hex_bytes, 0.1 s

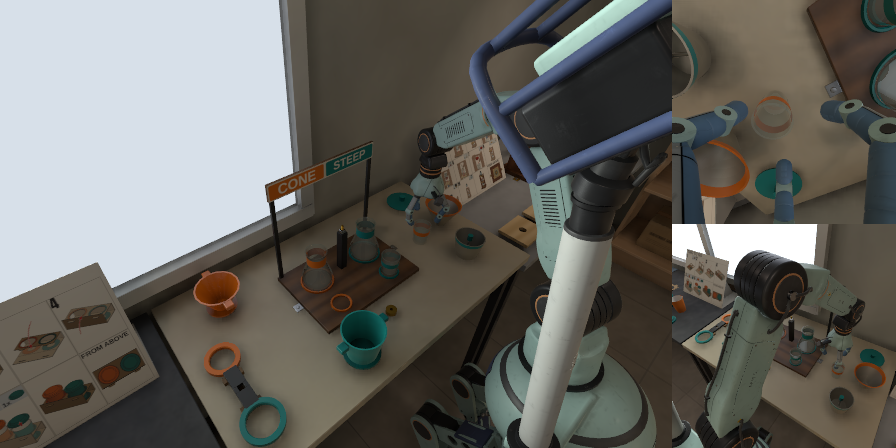R 263 720 910, 0 100 -1, -93 0 37, 75, tips 0 -46 146, 40 23 146, -39 23 146. Base. Camera 841, 0 64 77, 100 0 0

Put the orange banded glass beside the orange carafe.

7B47EF853800800800769800800800800800800800800800800800800
